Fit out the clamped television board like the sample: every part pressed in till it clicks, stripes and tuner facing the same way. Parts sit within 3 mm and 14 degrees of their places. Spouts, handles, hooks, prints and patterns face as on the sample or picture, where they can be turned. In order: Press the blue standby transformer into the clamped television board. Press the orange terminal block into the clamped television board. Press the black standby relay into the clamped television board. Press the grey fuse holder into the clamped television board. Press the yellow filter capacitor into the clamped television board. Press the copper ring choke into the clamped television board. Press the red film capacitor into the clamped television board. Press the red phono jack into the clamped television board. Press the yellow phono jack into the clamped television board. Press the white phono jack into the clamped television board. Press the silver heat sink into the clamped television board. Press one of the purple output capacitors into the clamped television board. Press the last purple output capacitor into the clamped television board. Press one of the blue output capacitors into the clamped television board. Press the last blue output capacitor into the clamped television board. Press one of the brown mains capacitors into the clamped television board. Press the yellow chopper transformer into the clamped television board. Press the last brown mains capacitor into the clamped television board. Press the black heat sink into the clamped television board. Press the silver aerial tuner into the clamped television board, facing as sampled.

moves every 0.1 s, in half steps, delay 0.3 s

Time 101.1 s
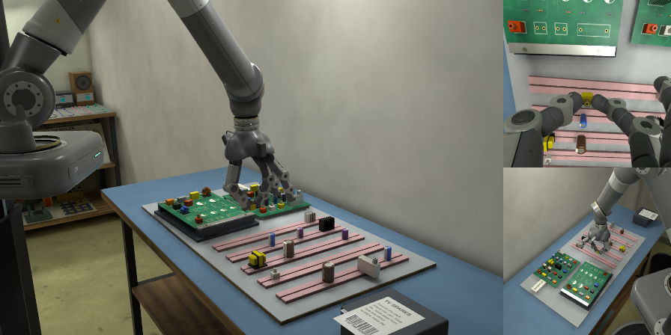C516 R493601539502600501584497554010t500482676i530594676m500515677r470595676e434451530

R450518529501498502500e486500517
R474520516
R490518507
R496514501
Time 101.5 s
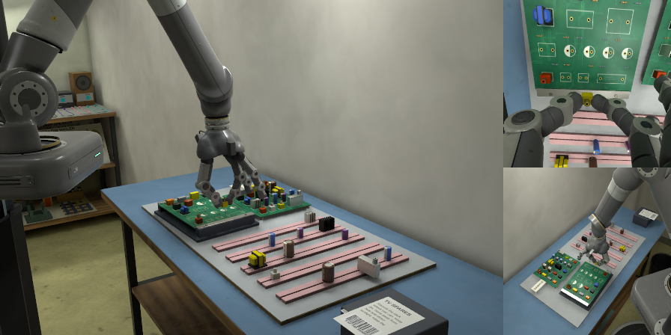C516 R478603548503600501583497555010t500482676i530594676m500515677r470595676e427449535

R500508500
hold
hold
hold
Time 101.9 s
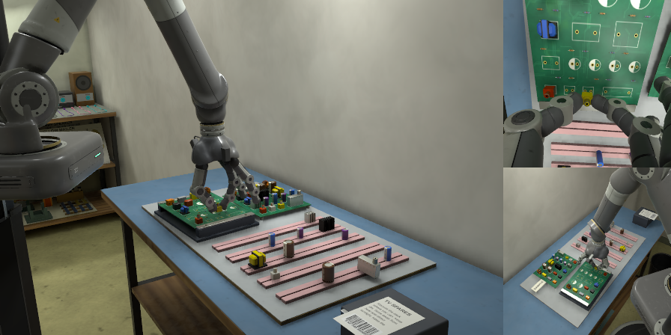C516 R476606549502600501583498556010t500482676i530594676m500515677r470595676e429450536

R502508499499500502500
R504516501497500503500
R504516501
R500510500
R499506498
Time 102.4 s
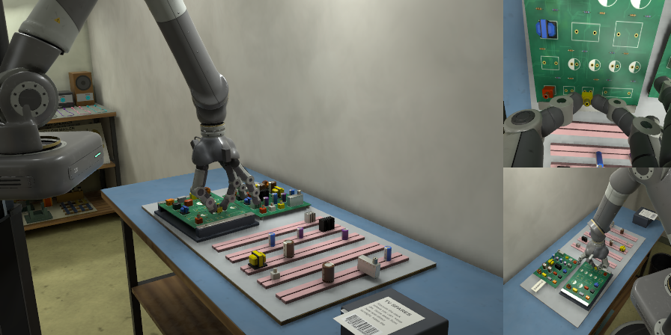C516 R476607549501600500583499556010t500482676i530594676m500515677r470595676e430452537

R500506500
R500504500
hold
hold
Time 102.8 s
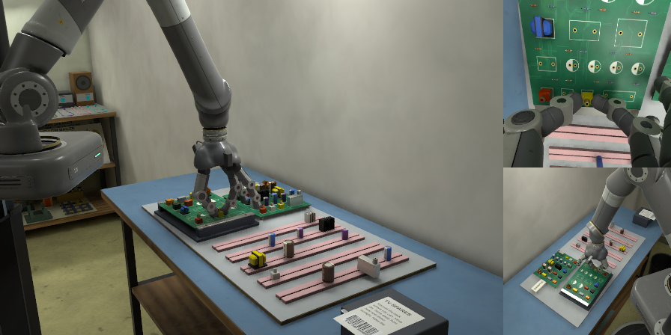C516 R477609549501600500583500556010t500482676i530594676m500515677r470595676e432453538

R500500500
Rt500512495i500502499m500483493r500501500
Rt500519491i500504498m500472486r500503499
R500502500t500523489i500502499m500466482r500502499
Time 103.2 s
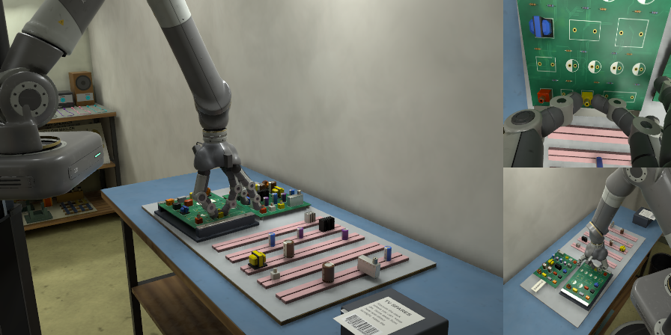C516 R477610549501600500583500556010t500482676i530594676m500515677r470595676e432453538

R500508500t500523489m500465481r500499500
R499516498i500498501
R499522498
R499528498
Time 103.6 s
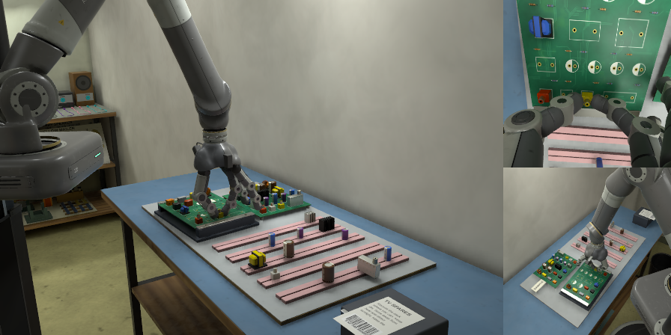C516 R477610549501600500583500556008t500483675i530597675m500515677r470596675e432453538

R498532499
R498534499
R498534499
R498532499
R498518499
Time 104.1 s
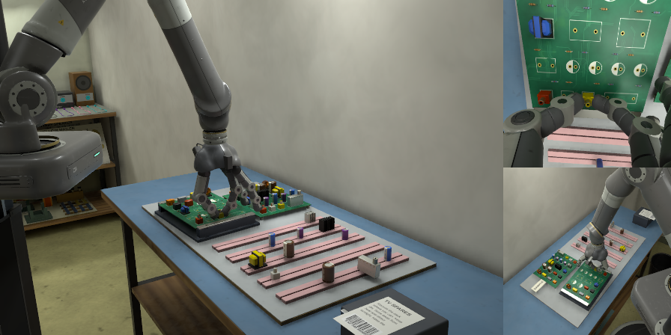C516 R477611549501600500583500556008t500484674i530595676m500516677r470595676e433454538

R500504500
R500502500
hold
hold
R499500498t500512496m500481493
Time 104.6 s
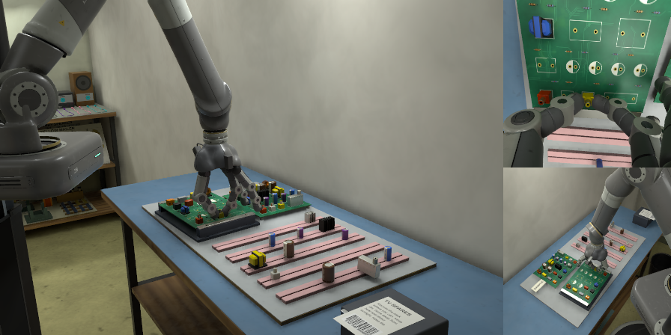C516 R477610549500600499583500556008t500484674i530595676m500515677r470595676e432454538

Rt500501500m500499500
R500500500t500499500m500501500
R500500500t500497499m500502499
R500500500m500502499
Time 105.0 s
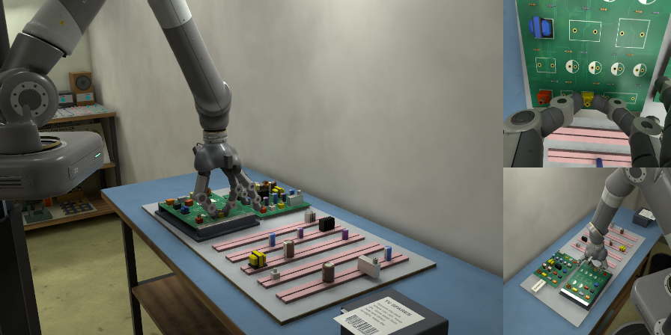C516 R477610549501600500583500556010t500483675i530595676m500516677r470595676e432453538

R500496500
R501484498501502502500t500499500
R505474490500506500500t500498501i500510495m500501501r500510495
R518472461500522500500t500497501i500519490m500502501r500516491
